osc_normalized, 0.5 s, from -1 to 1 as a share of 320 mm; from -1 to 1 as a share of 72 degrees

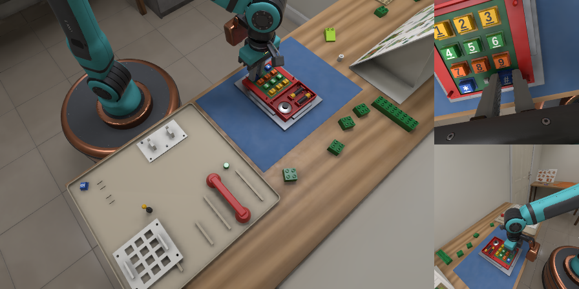R 622 204 45, 0 0 -100, -26 -96 0, 17. Camera 846 -274 646, -27 33 -91, 81 59 -3

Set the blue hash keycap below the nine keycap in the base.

[-0.001, 0.000, 0.001, 0.000, 0.000, 0.000, 0.42]
